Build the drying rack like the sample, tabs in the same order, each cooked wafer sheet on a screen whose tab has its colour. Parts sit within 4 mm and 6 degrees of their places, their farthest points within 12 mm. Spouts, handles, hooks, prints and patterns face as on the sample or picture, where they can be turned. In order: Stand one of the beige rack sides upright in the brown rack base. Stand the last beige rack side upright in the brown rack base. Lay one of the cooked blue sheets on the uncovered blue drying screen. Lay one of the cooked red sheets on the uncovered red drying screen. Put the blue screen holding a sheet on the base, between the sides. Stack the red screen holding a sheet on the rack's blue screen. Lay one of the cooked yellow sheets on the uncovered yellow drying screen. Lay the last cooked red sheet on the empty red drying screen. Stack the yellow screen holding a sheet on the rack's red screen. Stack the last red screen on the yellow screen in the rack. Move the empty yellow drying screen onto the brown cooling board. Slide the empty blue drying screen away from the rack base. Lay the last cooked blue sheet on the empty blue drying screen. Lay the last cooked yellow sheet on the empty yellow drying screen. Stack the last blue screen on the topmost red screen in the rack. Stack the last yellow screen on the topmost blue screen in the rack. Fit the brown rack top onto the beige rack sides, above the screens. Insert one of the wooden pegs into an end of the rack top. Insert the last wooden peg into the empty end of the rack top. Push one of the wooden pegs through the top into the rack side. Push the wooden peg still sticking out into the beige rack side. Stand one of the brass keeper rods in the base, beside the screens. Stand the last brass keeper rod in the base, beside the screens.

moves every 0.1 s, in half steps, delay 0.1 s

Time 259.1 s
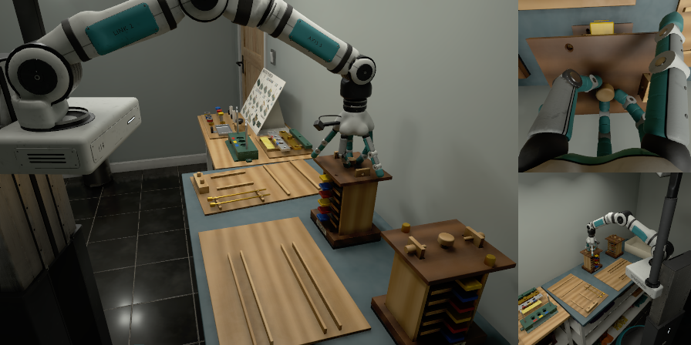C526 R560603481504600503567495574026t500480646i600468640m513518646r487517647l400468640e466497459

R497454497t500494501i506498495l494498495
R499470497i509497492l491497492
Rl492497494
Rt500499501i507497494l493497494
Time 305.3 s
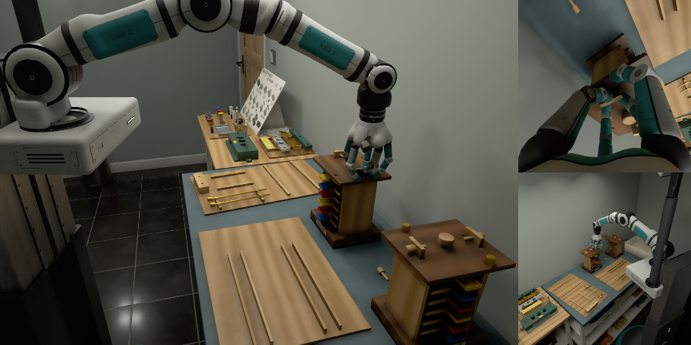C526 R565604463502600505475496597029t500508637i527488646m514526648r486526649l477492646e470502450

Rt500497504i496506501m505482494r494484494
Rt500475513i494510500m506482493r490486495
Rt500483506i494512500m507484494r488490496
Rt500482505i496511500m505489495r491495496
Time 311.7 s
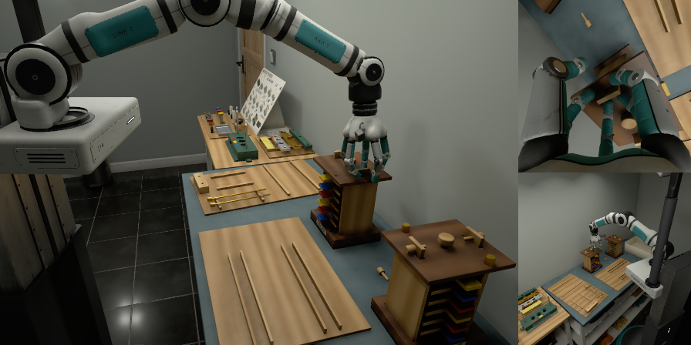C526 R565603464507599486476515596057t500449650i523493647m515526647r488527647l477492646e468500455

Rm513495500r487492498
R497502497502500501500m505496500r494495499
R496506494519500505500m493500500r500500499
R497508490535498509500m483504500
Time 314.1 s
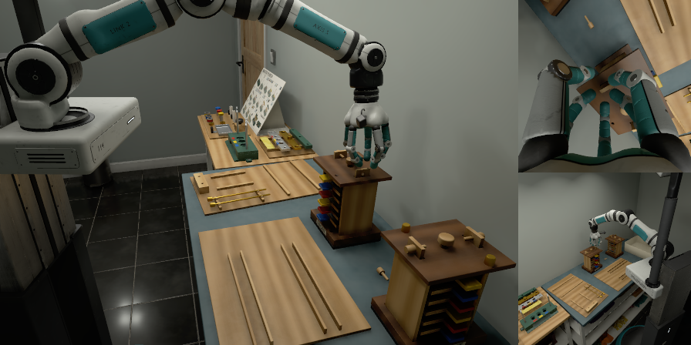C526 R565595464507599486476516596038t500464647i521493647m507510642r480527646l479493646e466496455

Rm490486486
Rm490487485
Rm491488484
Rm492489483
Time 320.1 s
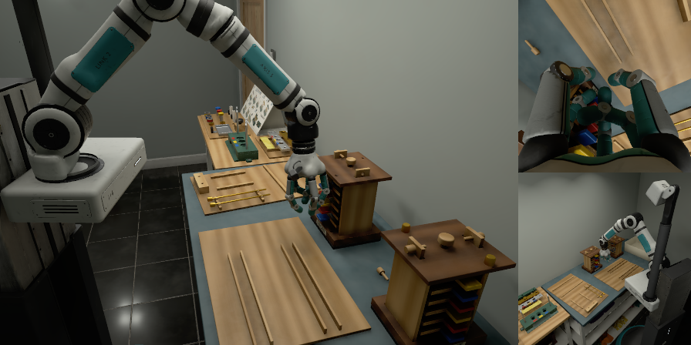C526 R528627459507599486476516596030t500465647i521493647m488483593r508489623l479493646e447499453

R498522499e494532500
R496508499
hold
hold
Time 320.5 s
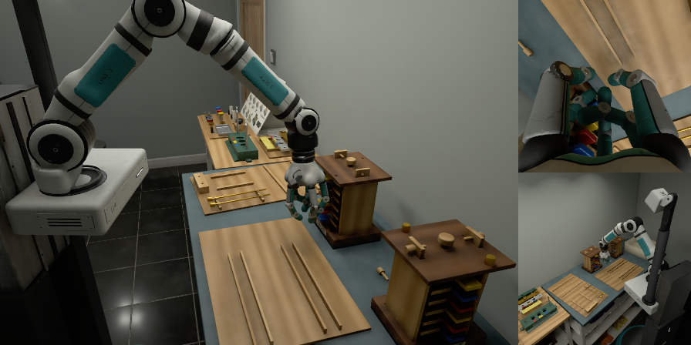C526 R528632460507599486476516596030t500465647i521493647m488483593r508489623l479493646e446505453

hold
R499500497
R500500496
R499506480
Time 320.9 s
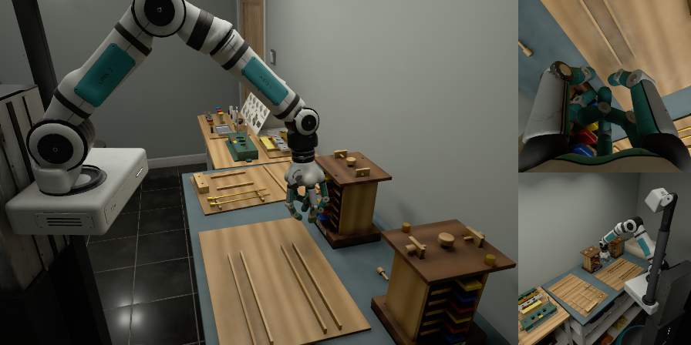C526 R528632460507599486476516596030t500465647i521493647m488483593r508489623l479493646e446505453

R502514460
R511526432
R524536411498500499500
R543542405
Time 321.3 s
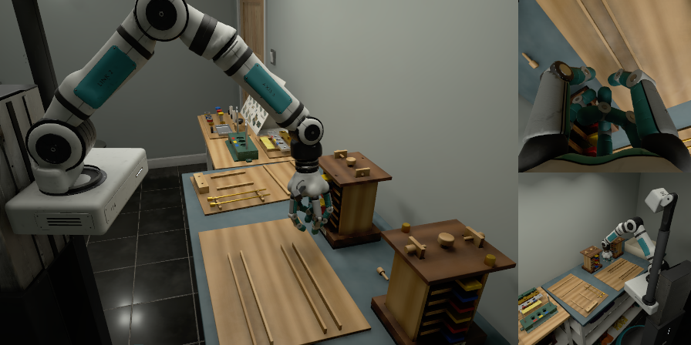C526 R530636449507599485476516596030t500465647i521493647m488483593r508489623l479493646e448506449

R562542412
R580538437497500501500
R590532466
R592522490498498499500
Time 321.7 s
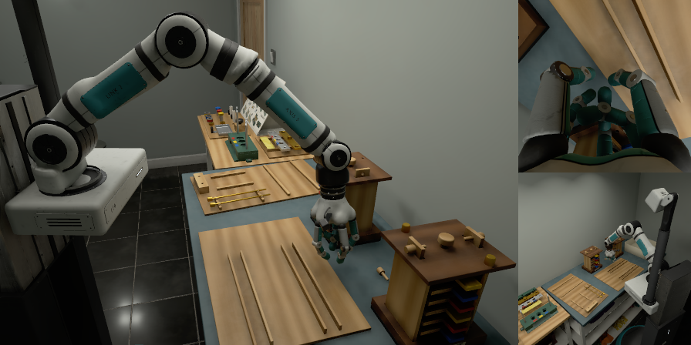C526 R545645433506599484476517596030t500465647i521493647m488483593r508489623l479493646e459518442

R587516501498498499500
R578512509
R570510512500500500500
R561508513
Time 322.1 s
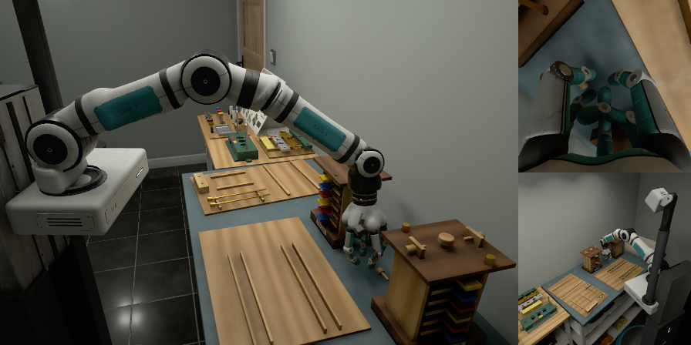C526 R563649434505598483475517595030t500465647i521493647m488483593r508489623l479493646e469536442

R554508515
R542504512500498500500
R533502508
R522502504
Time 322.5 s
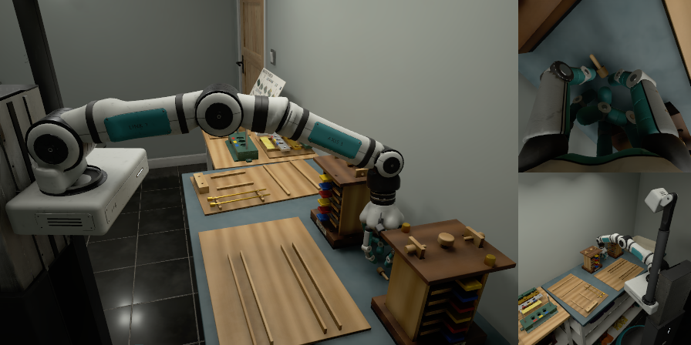C526 R574651437504599483474517595030t500465647i521493647m488483593r508489623l479493646e474555444

R512500502
hold
hold
R496498499
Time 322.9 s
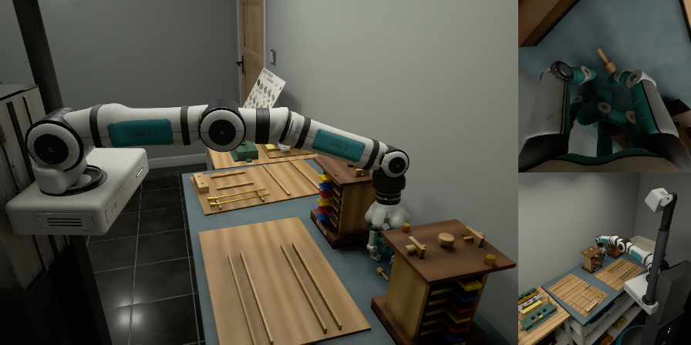C526 R577651438505599483474517595030t500465647i521493647m488483593r508489623l479493646e475564444

hold
hold
R491502490500502500500
R484508481500504500500
R478514472500504500500
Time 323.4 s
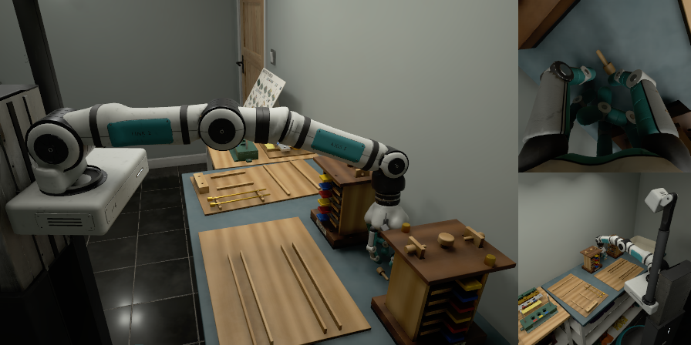C526 R576652437504598483475517595030t500465647i521493647m488483593r508489623l479493646e475563444

R475518469500504500500
R483520478501504498500
R491518490
R495512496
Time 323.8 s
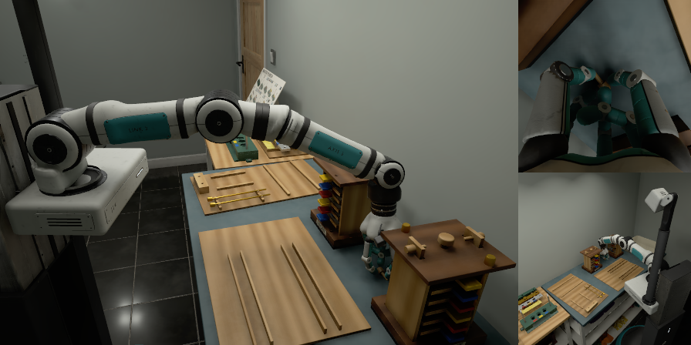C526 R573656432504599483478517596030t500465647i521493647m488483593r508489623l479493646e475557442

hold
Rt500501499
Rt500502499
Rt500503498
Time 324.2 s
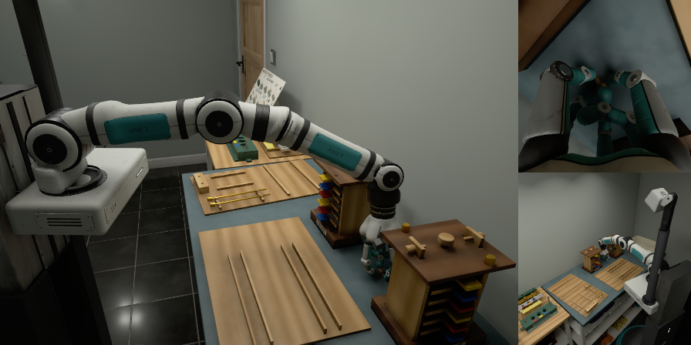C526 R573657432505598483478517596030t500466646i521493646m488483593r508489623l479493646e475558441

Ri496501500l504501500
R498500499500500500500t500499500
Rt500498502
Rl504501500
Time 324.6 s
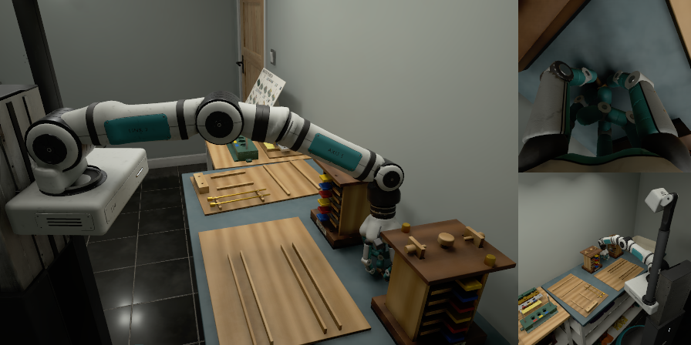C526 R573657432504598483478517596029t500467645i518494647m488483593r508489623l482494646e475558441

Rt500499501i499501500l504501500
Rt500499500
Ri499501500l504502500
Rt500500499i498501500
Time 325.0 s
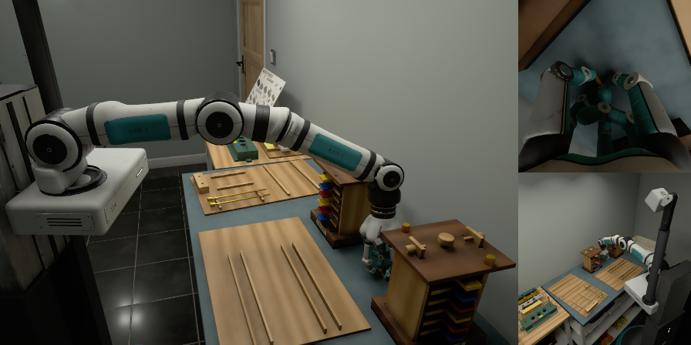C526 R573657432504598483478518596030t500466647i517494646m488483593r508489623l485495646e475559442

Rl503503500
Rt500500501i498501500
Rt500500501i497501500
Rl502503499
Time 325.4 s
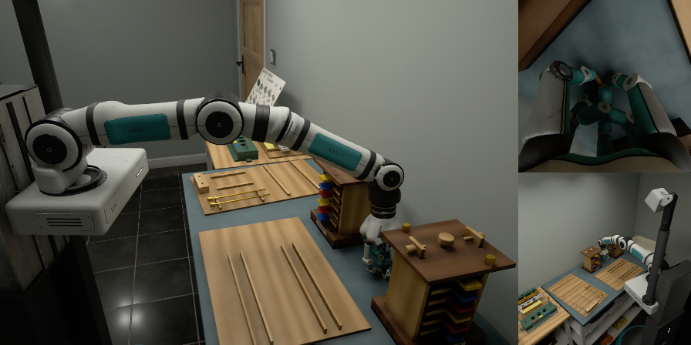C526 R573657432505598483478518596030t500466646i517495647m488483593r508489623l487496647e475558442

Rl501502498
R496502499l498500499
R496490499l497498500
R496474499l498496500
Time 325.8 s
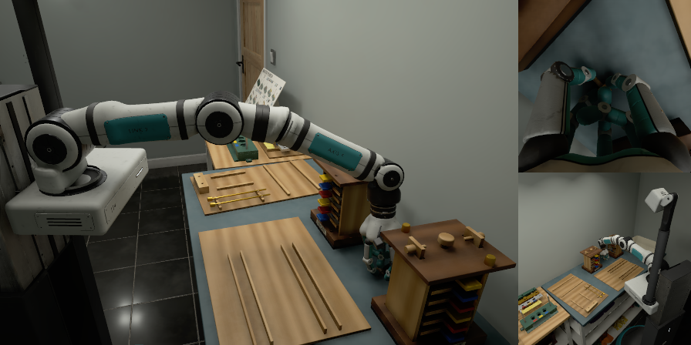C526 R573657432504598483478518596030t500466647i516495647m488483593r508489623l486498647e475558442

R496470499l501496500
Ri498501500l503496499
R496496499l505499499
Ri497501499l504501500
